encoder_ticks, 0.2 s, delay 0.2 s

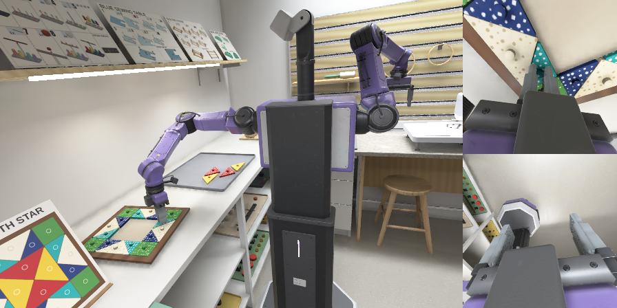R joints 162 -13 -27 98 45 -86 -5, 474 -346 323, 0 0 -100, 0 -100 0, 94. L joints 142 87 -123 102 116 -85 -14, -267 508 33, 0 0 -100, 47 88 0, 13. Torso joints 709. Base. Camera -934 -142 564, 86 41 -32, 40 -91 -11
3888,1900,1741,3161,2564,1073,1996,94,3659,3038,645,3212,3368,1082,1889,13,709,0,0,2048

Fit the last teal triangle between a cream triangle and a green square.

3888,1900,1741,3160,2564,1073,1996,94,3659,3038,647,3214,3367,1084,1886,32,709,0,0,2048
